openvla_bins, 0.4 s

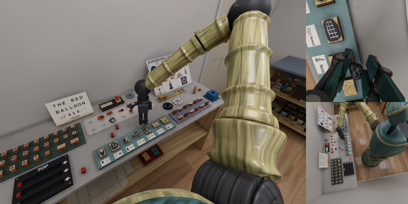R -60 109 816, -4 79 61, -6 -62 79, 28. Base. Head -40 40. Camera 683, 0 -76 -65

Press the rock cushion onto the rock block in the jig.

174 137 138 133 131 125 49 128 128 128 128 128
